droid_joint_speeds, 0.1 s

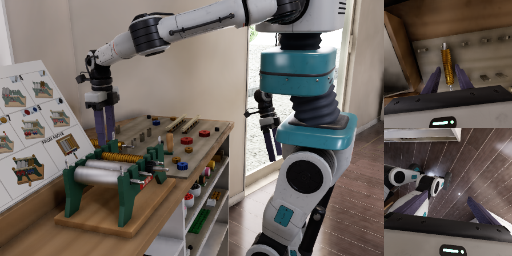R joints 54 57 -123 104 -111 40 -129, 165 -278 615, -30 14 -94, 4 -99 -16, 128. L joints 74 31 -90 56 83 -75 37, 584 273 799, 0 0 -100, 18 -98 0, 46. Torso joints 387. Base. Camera -188 1108 1175, 46 -84 -30, -88 -47 -2

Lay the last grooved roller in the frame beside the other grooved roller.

[0.00, 0.00, 0.00, 0.00, 0.01, 0.00, 0.00, 0.00, -0.05, -0.03, 0.00, -0.07, -0.01, 0.04, -0.03, 0.64, 0.000, 0.000, 0.000, 0.00]
